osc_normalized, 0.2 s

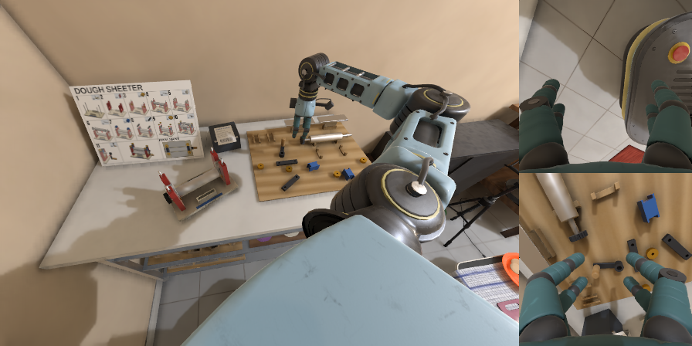R 392 -554 928, 0 1 -100, -58 81 0, 51, tips 19 -34 131, 19 34 131, -19 33 131, -19 -34 131. L 92 290 374, 0 0 -100, 0 -100 0, 112, tips 19 66 131, 19 -66 131, -19 -66 131, -19 66 131. Base. Head -44 52. Camera 105 -54 1355, 44 -43 -78, -70 -72 0

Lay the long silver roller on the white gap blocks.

[-0.089, -0.268, -0.044, 0.001, 0.000, 0.163, 0.07, 0.000, 0.000, 0.000, 0.000, 0.000, 0.000, 0.000, 0.000, 0.000, 0.000, 0.000, 0.000, 0.000, 0.000, 0.000, 0.000, 0.000, 0.000, -1.00, 0.000, 0.000, 0.000, 0.000, 0.000, 0.000, 0.000, 0.000, 0.000, 0.000, 0.000, 0.000, 0.000, 0.000, 0.000, 0.000, 0.000]
